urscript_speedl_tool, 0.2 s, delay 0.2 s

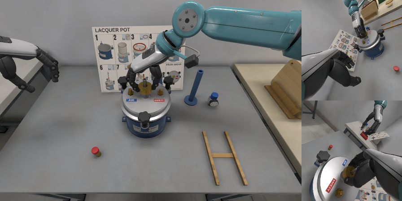R -18 312 318, 0 100 0, -100 0 2, 36, tips 11 21 124, 22 70 125, 4 74 125. L -288 247 271, 0 100 0, -70 0 -72, 42, tips 15 -18 125, 21 -75 125, 4 -75 125. Base. Head 0 50. Camera 1279, 0 77 64, 100 0 0

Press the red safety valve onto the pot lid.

speedl(in_tool([0.000, 0.000, 0.002, 0.00, 0.00, 0.00]), a=5) # right
rq_move(162) # right
set_thumb([-0.045, -0.137, 0.041]) # right
set_index([0.007, 0.082, 0.025]) # right
set_middle([-0.001, 0.060, 0.017]) # right
speedl(in_tool([0.000, 0.000, 0.000, 0.00, 0.00, 0.00]), a=5) # left
rq_move(148) # left
set_thumb([0.000, 0.000, 0.000]) # left
set_index([0.000, 0.000, 0.000]) # left
set_middle([0.000, 0.000, 0.000]) # left
set_base([0.000, 0.000, 0.00])
set_head([0.00, 0.00])
